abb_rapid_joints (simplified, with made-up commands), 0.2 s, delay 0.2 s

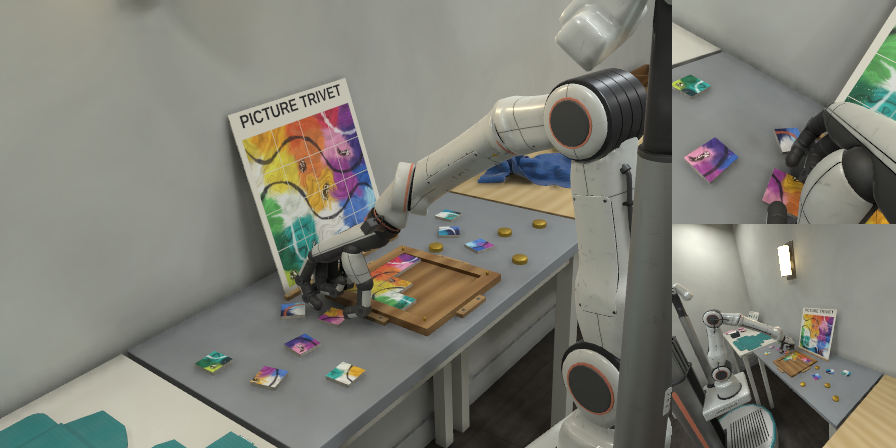R joints 4 3 120 39 39 -62, 587 96 835, -7 25 -97, 95 30 1, 30, tips 23 31 156, 23 102 157, 9 62 105, -14 57 94, -30 55 84. Torso joints 334. Base. Camera -380 777 1528, 74 -54 -40, -62 -78 -8
MoveAbsJ [3.7,3.2,120.3,38.6,38.5,-62.2], v10, fine, tool0;
g_MoveTo 29.7;
Set_thumb [23.0,30.8,156.2];
Set_index [23.2,101.6,157.5];
Set_middle [8.8,62.0,105.1];
Set_ring [-13.8,56.9,93.7];
Set_little [-29.9,55.2,84.4];
Set_torso [333.6];
Set_base [0.0,0.0,0.0];

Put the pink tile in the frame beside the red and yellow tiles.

MoveAbsJ [3.9,3.4,120.0,38.8,38.7,-62.4], v10, fine, tool0;
g_MoveTo 30.2;
Set_thumb [22.6,30.9,156.2];
Set_index [22.8,102.1,157.5];
Set_middle [8.8,62.0,104.7];
Set_ring [-13.8,56.9,94.0];
Set_little [-30.2,55.4,83.6];
Set_base [0.0,-0.1,0.0];
